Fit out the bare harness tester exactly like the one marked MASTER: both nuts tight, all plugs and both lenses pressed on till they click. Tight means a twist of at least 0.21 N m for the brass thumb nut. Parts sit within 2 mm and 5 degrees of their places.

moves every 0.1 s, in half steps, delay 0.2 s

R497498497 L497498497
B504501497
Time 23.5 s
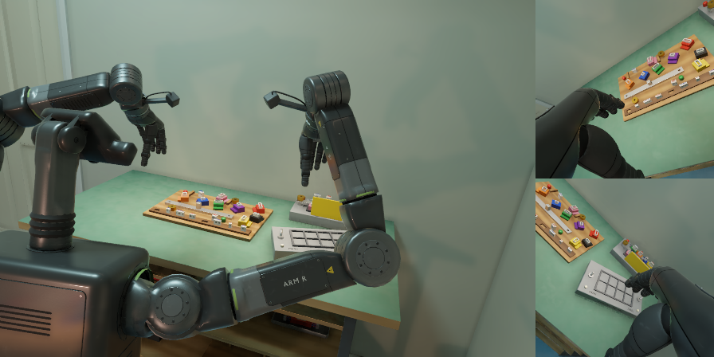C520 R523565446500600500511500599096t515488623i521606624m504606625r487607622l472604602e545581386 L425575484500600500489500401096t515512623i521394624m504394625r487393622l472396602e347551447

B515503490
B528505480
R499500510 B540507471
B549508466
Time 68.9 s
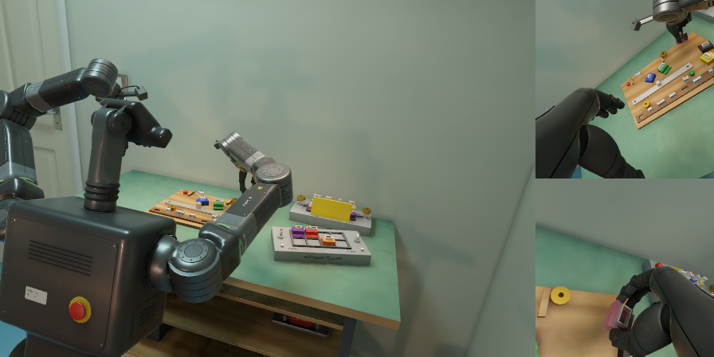C520 R492625558500600501573500568032t514523624i524570625m507571625r490542556l478542551e510584469 L408574498500600500471500404096t515512623i521394624m504394625r487393622l472396602e329555488

R619488421500526500500
R619490421500526500500t503526492i498487497m500487495
R618492423497528501500
R618494423497528501500t503525493i498488497e551504435
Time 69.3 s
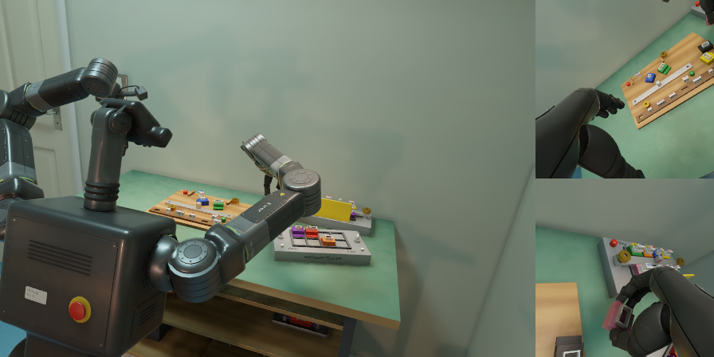C520 R516622542500600501585500553032t514523624i524570625m506571625r490543556l478542551e526582456 L408574498500600500471500404096t515512623i521394624m504394625r487393622l472396602e329555488

R618494423498528499500m499488496
R619498421499530497500
R614504424500532500500t503524493
R610512429500536500500e529512449
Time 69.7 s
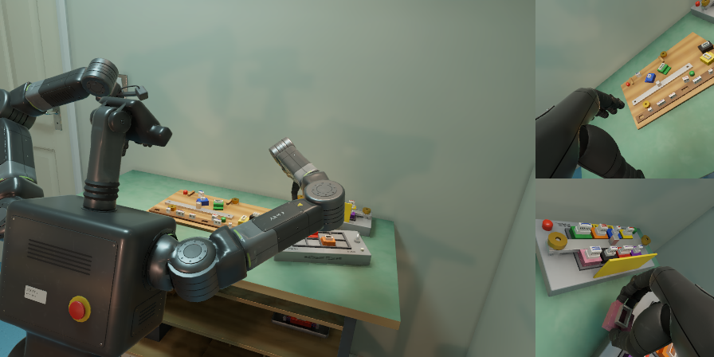C520 R540622527500600500593500536032t515523624i524570625m507570625r490543556l478542551e538584441 L408574498500600500471500404096t515512623i521394624m504394625r487393622l472396602e328554488

R599518435500538500500
R563534459498528499500t502525493
R526544480498516499500
R502532494
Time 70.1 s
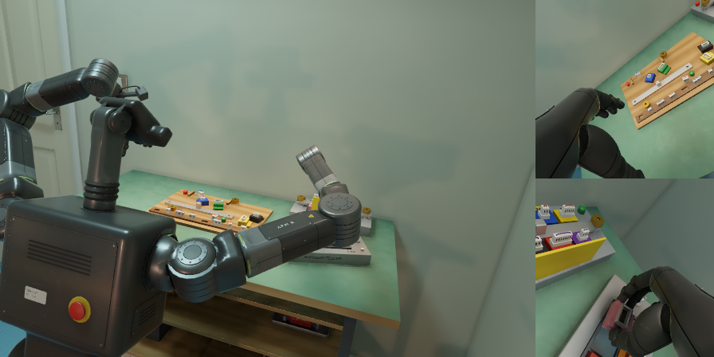C520 R562624513499600501599501513032t515523624i524570625m506570625r490543556l478542551e544586431 L408574498500600500471500404096t515512623i521394624m504394625r487393622l472396602e328555488

R496512499501502498500
hold
hold
hold
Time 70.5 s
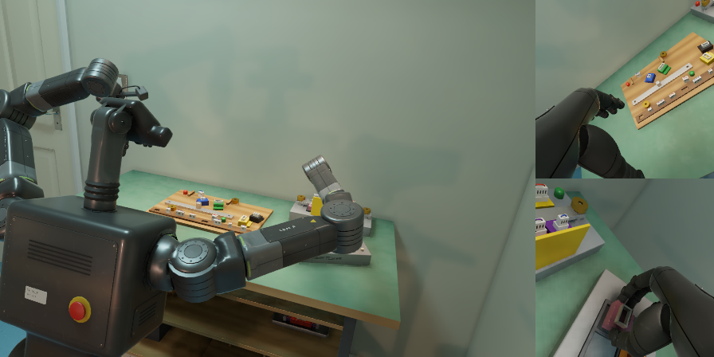C520 R565631510500600500600500505032t515523624i524570625m506570625r490543556l478542551e545589430 L408574498500600500471500404096t515512623i521394624m504394625r487393622l472396602e328555488

R498496499
hold
R496494501
R495494502
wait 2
